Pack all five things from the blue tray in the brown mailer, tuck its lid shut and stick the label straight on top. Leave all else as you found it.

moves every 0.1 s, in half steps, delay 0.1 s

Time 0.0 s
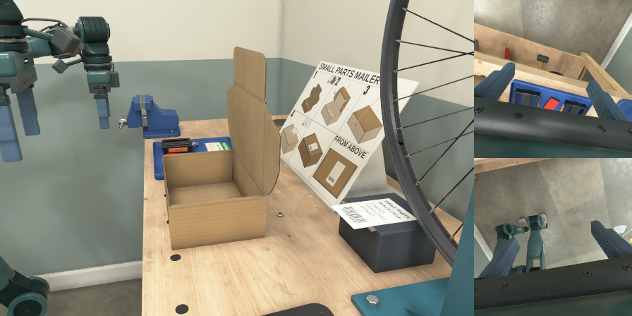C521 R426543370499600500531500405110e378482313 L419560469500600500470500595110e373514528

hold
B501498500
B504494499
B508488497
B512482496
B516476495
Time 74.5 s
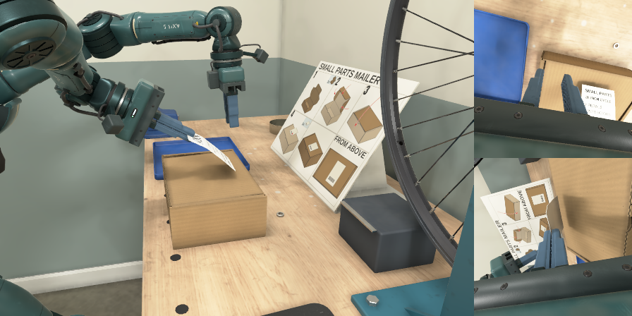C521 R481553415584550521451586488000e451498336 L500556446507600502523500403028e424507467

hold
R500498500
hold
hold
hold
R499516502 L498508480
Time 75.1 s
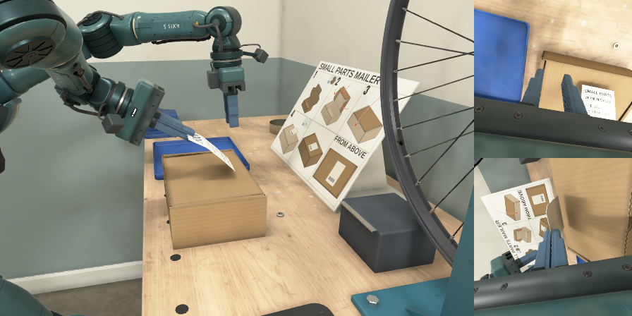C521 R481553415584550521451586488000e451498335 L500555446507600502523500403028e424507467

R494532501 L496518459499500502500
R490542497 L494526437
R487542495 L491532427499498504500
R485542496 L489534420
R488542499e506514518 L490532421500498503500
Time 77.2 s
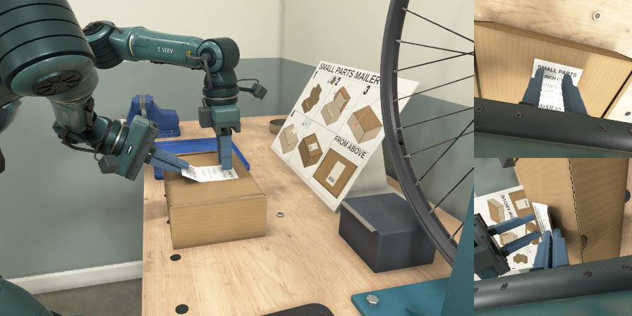C521 R477570414584550520451587488007e454505342 L496571419504600501524500403028e429512456

L500516500
R498498499 L498508499
R484488495 L498496499
R469472488502500501540 L490482497
R463460469499500504540 L465480490
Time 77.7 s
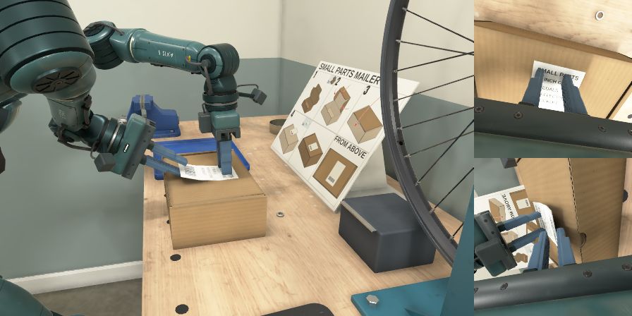C521 R474569414584550520451586488013e454505342 L496572419503600501524500403028e429512456

R468452447498500509540 L441494484
R482450430496500515540 L451514487
R493454421496500518540e472474389 L477526494
R499456418496500518540 L496522499
R498458422495500516538 L500508500
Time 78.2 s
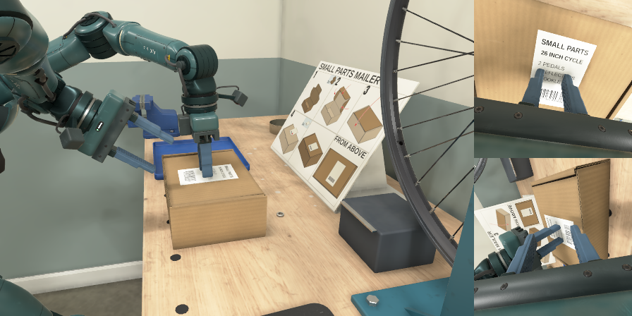C521 R469556397578559520443581486057e449497323 L487573417504600501524500403028e426507462

R499464433496500515500 L497496500
R499472449499500512500 L491482498
R499484472498500506500 L465480490
L441494484
R500500500 L452516490
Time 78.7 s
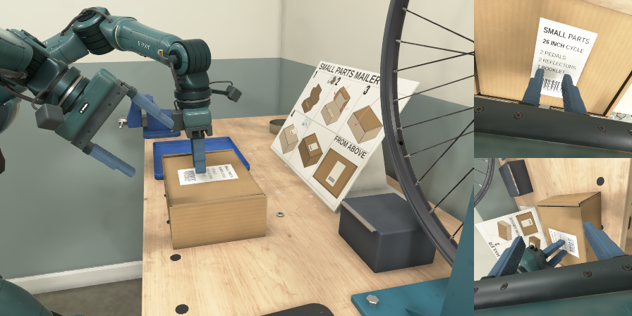C521 R469549384572567518435574483091e442498301 L481570415504600501524500403028e424505463

L478528496
L494522498
L498510499
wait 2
L498482503499500502540
L496454512500500500540e483476505
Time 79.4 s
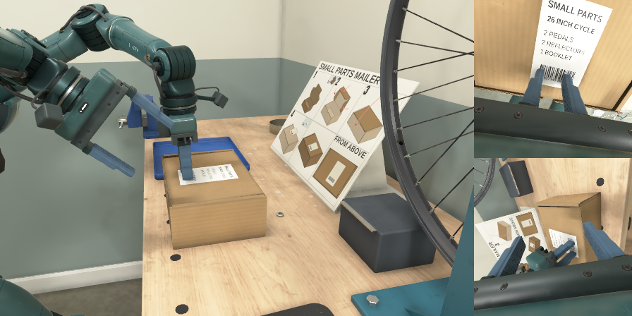C521 R469549384572567518435574483091e442498301 L477573415504600501524500403028e423503466

L489434543500500497540e468464528
L482436572501500496540
L480440591501498496540
L478444592501500496533
L476444593502500497500
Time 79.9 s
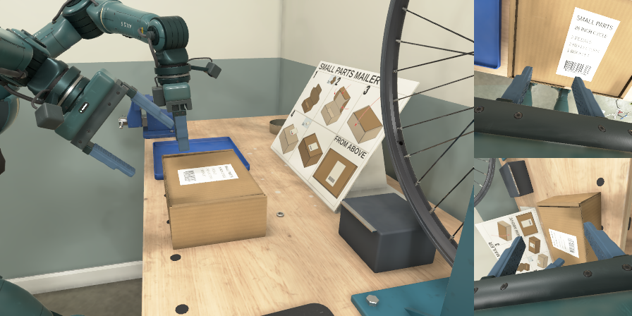C521 R469549384572567518435574483091e442498301 L474559428506600501524500403066e413496476

L477446591502500497500
L480452581502500497500
L485462562
L491480534501500498500
L499494512
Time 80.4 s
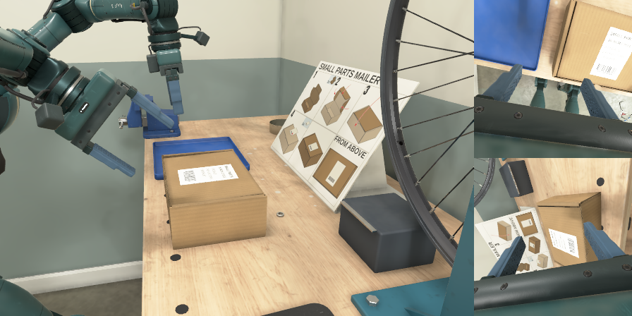C521 R469549384572567518435574483091e442498301 L468546449510599502524500403090e400493490

hold
L500500500
hold
hold
hold
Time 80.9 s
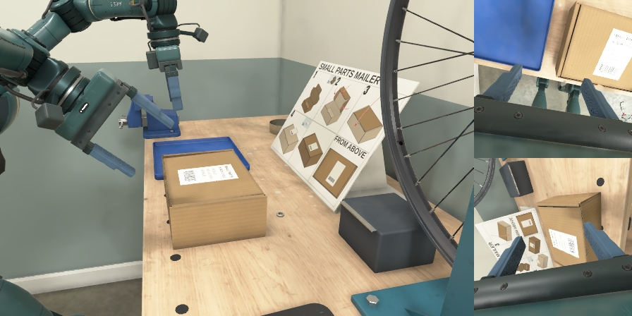C521 R469549384572567518435574483091e442498301 L468545451510599503524500403090e399493491

hold
hold
hold
hold
hold
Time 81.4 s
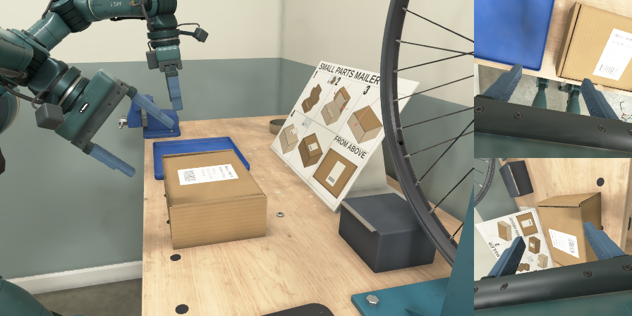C521 R469549384572567518435574483091e442498301 L468545451510599503524500403090e399493491

done
